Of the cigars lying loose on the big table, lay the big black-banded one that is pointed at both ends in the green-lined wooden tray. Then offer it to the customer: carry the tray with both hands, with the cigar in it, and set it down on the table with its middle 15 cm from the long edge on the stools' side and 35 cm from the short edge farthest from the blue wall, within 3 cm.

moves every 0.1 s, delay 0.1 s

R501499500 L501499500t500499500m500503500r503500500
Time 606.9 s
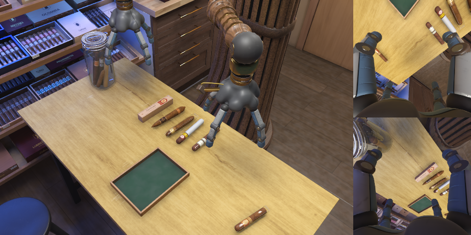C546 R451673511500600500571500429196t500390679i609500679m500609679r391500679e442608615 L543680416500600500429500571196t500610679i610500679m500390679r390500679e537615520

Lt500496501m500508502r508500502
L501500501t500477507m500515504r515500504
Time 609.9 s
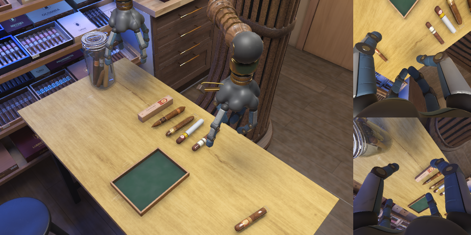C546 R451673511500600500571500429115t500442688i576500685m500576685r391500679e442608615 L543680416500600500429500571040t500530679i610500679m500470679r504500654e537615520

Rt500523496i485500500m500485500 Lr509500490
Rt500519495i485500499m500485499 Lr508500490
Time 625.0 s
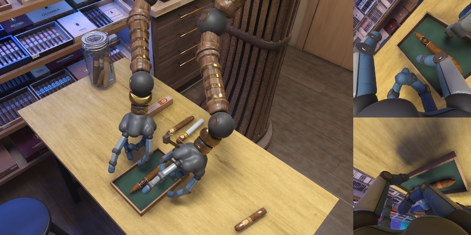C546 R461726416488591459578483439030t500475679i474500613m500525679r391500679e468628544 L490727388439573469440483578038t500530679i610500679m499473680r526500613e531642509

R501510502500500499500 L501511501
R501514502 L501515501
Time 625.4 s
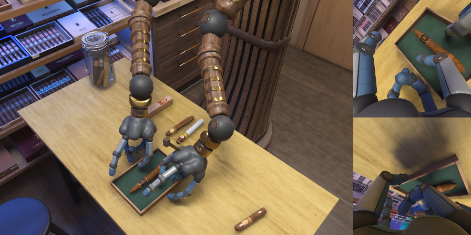C546 R461730416489591460578482439030t500475679i474500613m500525679r391500679e470629542 L490731388439573469440483578038t500530679i610500679m499473680r526500613e533643508

R501502502 L500502502500499500500
L500499502
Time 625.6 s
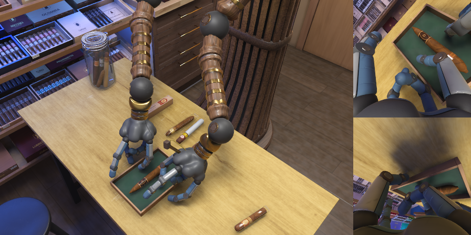C546 R461733416489591460577482439030t500475679i474500613m500525679r391500679e472629542 L490733387439573469440483578038t500530679i610500679m499473680r526500613e534644507

hold
hold
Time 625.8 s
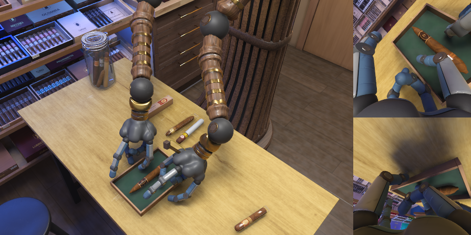C546 R461733416489591460577482439030t500475679i474500613m500525679r391500679e472629542 L490733388439573469439483577038t500530679i610500679m499473680r526500613e534644508

Lt500491501m500506500
Lm501506500
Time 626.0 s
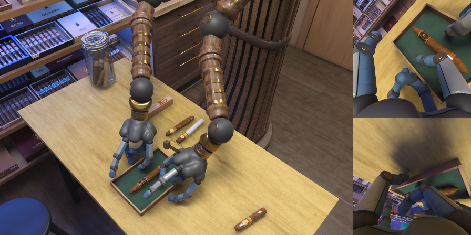C546 R461733416489591460577482439030t500475679i474500613m500525679r391500679e472629542 L490733388439573469439483577038t500530679i610500679m499473680r526500613e534644508

Lt500491501m501506500
Lt500491500m501506500
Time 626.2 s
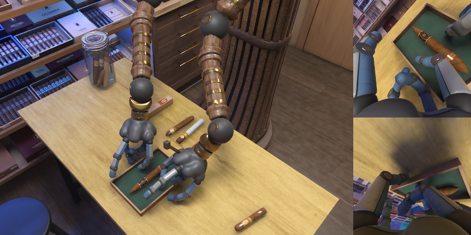C546 R461733416489591460577482439030t500475679i474500613m500525679r391500679e472629542 L490733387439573469439483577028t500524680i610500679m499476681r526500613e534644508

Lt500491499m500506500
Lt500488497m500506499
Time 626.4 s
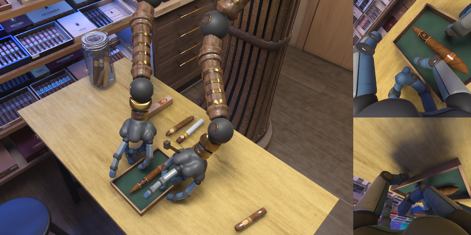C546 R461733416489591460577482439030t500475679i474500613m500525679r391500679e472629542 L490733388439573469439483577021t500519680i610500679m500479681r526500613e534644508

Lm500508498
Lm500509497
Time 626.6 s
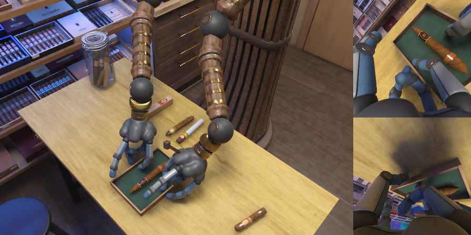C546 R461733416489591460577482439030t500475679i474500613m500525679r391500679e472629542 L490733388439573469439483577010t500512679i610500679m500483681r526500613e534644508

Lt500496498m500508497
Lt500495498m500510496
